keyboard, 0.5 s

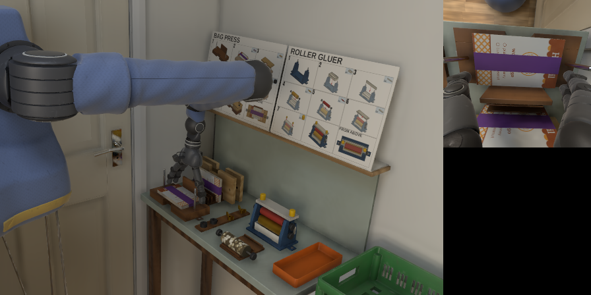R -95 781 1606, -9 99 -5, -63 -2 78, 152, tips 0 -102 171, 15 100 172, -15 100 172. Base. Camera 837, 2 35 94, 100 -5 0

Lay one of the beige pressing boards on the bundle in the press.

> d4 r90 w13 i1 l1 x5 thumb 0 13 6 index 0 -19 6 middle 0 -21 6
